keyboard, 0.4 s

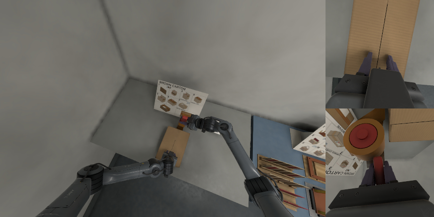R 142 792 307, -65 64 40, -38 17 -91, 26. L 58 913 93, 16 90 39, 92 0 -39, 43. Base. Head 0 63. Camera 1035, 0 89 45, 100 0 0

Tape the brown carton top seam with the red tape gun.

R> a3 s8 x16 L> x5
